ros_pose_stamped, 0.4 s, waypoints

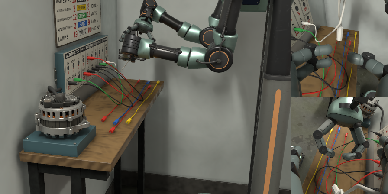R 456 -19 266, 0 81 -58, 89 26 37, 126, tips 0 -75 145, 12 74 146, -12 75 146. L 473 -13 210, 19 -92 -35, -98 -20 -2, 22, tips 0 20 129, 12 -19 131, -12 -19 130. Base. Camera 101 1460 501, 20 -93 -30, -98 -22 1
right_pose: {position: {x: 0.4565, y: -0.0186, z: 0.2663}, orientation: {x: -0.466, y: -0.758, z: -0.389, w: 0.239}}
right_gripper: {position: 0.1261}
right_thumb: {thumb_x: 0.0000, thumb_y: -0.0749, thumb_z: 0.1455}
right_index: {index_x: 0.0115, index_y: 0.0742, index_z: 0.1463}
right_middle: {middle_x: -0.0115, middle_y: 0.0747, middle_z: 0.1461}
left_pose: {position: {x: 0.4734, y: -0.0129, z: 0.2102}, orientation: {x: 0.633, y: -0.525, z: 0.445, w: 0.355}}
left_gripper: {position: 0.0218}
left_thumb: {thumb_x: 0.0000, thumb_y: 0.0201, thumb_z: 0.1293}
left_index: {index_x: 0.0115, index_y: -0.0187, index_z: 0.1305}
left_middle: {middle_x: -0.0115, middle_y: -0.0190, middle_z: 0.1304}
base: {forward: 0.0000, left: 0.0000, turn_left: 0.000}

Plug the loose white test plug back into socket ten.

right_pose: {position: {x: 0.4633, y: -0.0180, z: 0.2661}, orientation: {x: -0.466, y: -0.758, z: -0.389, w: 0.239}}
right_thumb: {thumb_x: 0.0000, thumb_y: -0.0750, thumb_z: 0.1454}
right_index: {index_x: 0.0115, index_y: 0.0744, index_z: 0.1462}
right_middle: {middle_x: -0.0115, middle_y: 0.0737, middle_z: 0.1471}
left_pose: {position: {x: 0.4803, y: -0.0121, z: 0.2101}, orientation: {x: 0.633, y: -0.525, z: 0.445, w: 0.356}}
left_gripper: {position: 0.0220}
left_thumb: {thumb_x: 0.0000, thumb_y: 0.0200, thumb_z: 0.1291}
left_index: {index_x: 0.0115, index_y: -0.0185, index_z: 0.1305}
left_middle: {middle_x: -0.0115, middle_y: -0.0193, middle_z: 0.1306}
base: {forward: -0.0042, left: -0.0011, turn_left: 0.000}
